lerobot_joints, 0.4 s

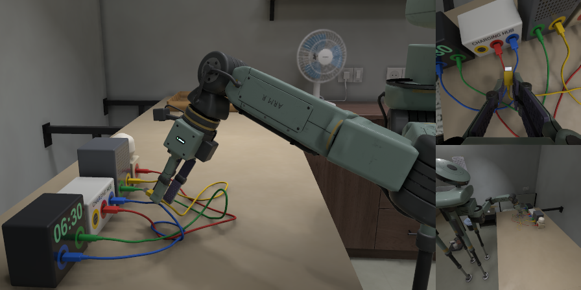R joints -79 92 70 120 97 84 -23, 720 129 72, 47 -2 -88, -28 -95 -13, 16. Torso joints 561. Base. Camera 560 814 354, 8 -96 -26, -100 -8 0
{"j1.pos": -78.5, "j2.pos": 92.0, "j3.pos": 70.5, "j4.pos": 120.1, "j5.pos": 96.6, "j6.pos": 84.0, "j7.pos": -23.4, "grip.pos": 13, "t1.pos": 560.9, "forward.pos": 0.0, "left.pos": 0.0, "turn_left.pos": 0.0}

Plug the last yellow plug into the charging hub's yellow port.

{"j1.pos": -76.7, "j2.pos": 88.6, "j3.pos": 73.4, "j4.pos": 111.0, "j5.pos": 102.0, "j6.pos": 80.7, "j7.pos": -33.0, "grip.pos": 0, "t1.pos": 561.2, "forward.pos": 0.2, "left.pos": 0.0, "turn_left.pos": 0.0}
